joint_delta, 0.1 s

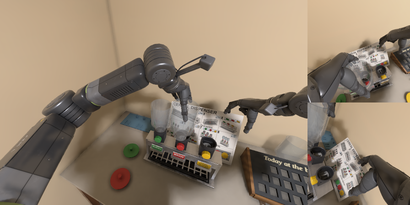R joints 78 69 -58 112 -104 67 -159, 492 -288 358, 17 5 -99, 92 36 17, 89, tips 15 -6 125, 24 98 126, 6 99 126, -10 40 66, -22 39 59. L joints 94 18 -63 103 68 -87 76, 445 -69 433, -6 -34 -94, -98 22 -2, 96, tips 15 15 122, 21 -105 124, 4 -99 125, -13 -96 122, -28 -99 105. Torso joints 345. Base. Head 8 32. Camera 86 9 678, 84 11 -54, 13 -99 0

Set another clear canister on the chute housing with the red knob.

R501499500501500501501500t500500500i500501500m500501500r500500500l500500500 L486465488410482549428491t500482504i500510503m500505500r501502500l500499500 B500500500
